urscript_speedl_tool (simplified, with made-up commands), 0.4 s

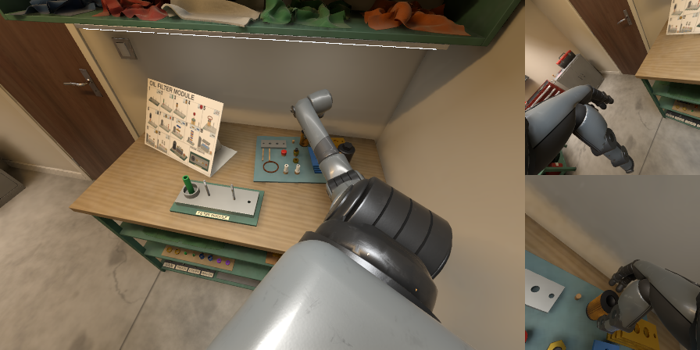R 200 534 754, -1 100 0, 18 0 98, 60, tips 17 8 124, 27 86 125, 6 83 125, -13 40 67. L -548 369 47, 0 100 0, 74 0 -67, 96, tips 17 13 122, 29 -106 123, 6 -107 125, -18 -107 121. Base. Head -48 48. Camera 624, 0 74 67, 100 0 0

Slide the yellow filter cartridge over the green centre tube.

right: speedl(in_tool([0.000, 0.000, 0.040, 0.00, 0.00, 0.00]), a=5)
right: rq_move(131)
right: set_thumb([-0.001, 0.012, 0.000])
right: set_index([-0.001, -0.012, 0.000])
right: set_middle([0.000, -0.015, 0.000])
right: set_ring([0.000, 0.000, 0.000])
left: speedl(in_tool([0.000, 0.000, 0.000, 0.00, 0.00, 0.00]), a=5)
left: rq_move(0)
left: set_thumb([0.000, 0.000, 0.000])
left: set_index([0.000, 0.000, 0.000])
left: set_middle([0.000, 0.000, 0.000])
left: set_ring([0.000, 0.000, 0.000])
set_base([0.000, 0.000, 0.000])
set_head([0.00, 0.00])
